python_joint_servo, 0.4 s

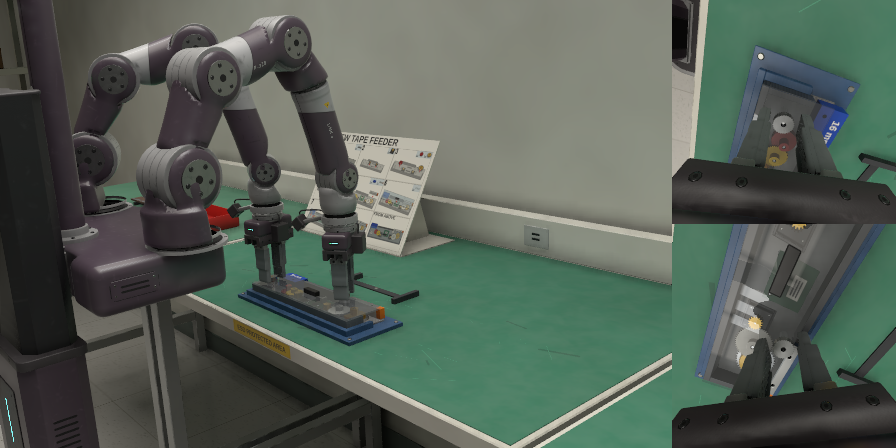R joints -6 24 38 101 0 17 60, 395 -155 52, 0 0 -100, 81 59 0, 31. L joints -27 24 37 102 0 17 -54, 357 40 53, -1 0 -100, 99 15 0, 31. Torso joints 732. Base. Camera -441 -1244 527, 59 77 -24, 78 -62 -6
right.servo_j([-0.101, 0.419, 0.660, 1.759, 0.002, 0.302, 1.039])
right.gripper.move(0.031)
left.servo_j([-0.466, 0.421, 0.644, 1.784, -0.005, 0.297, -0.948])
left.gripper.move(0.031)
torso.move(0.732)
base.move(0.000, 0.000, 0.000)

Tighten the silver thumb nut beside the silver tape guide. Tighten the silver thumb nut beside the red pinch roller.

right.servo_j([-0.099, 0.418, 0.662, 1.759, 0.003, 0.304, 0.176])
left.servo_j([-0.471, 0.420, 0.647, 1.788, -0.014, 0.289, -0.033])
